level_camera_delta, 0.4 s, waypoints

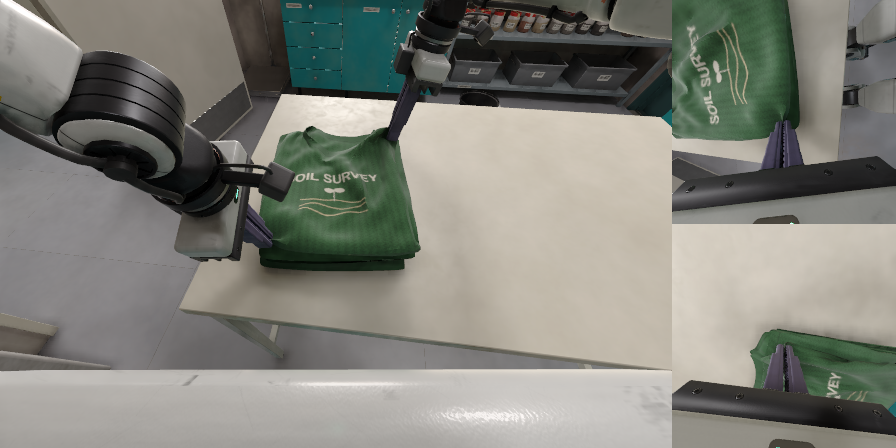R 126 323 473, -17 99 0, 0 0 -100, 4. L -121 344 212, 7 97 24, 0 24 -97, 2. Base. Head 0 55. Camera 1224, 0 82 58, 100 0 0

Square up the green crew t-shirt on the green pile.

R499500500500501501502 L499495497496501498502 B500500500
